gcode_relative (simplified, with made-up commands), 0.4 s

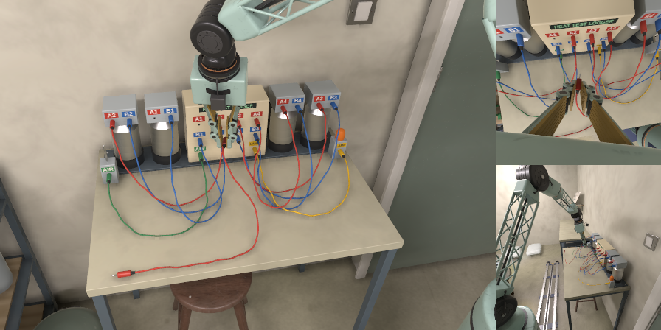R 610 -573 208, -9 -25 -96, -96 28 2, 12. Base. Camera 772 299 847, -20 -75 -63, -97 22 4

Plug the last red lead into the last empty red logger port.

G91 G1 X40.5 Y-66.2 Z-27.7 A-0.1 B0.2 C11.6 S0.0
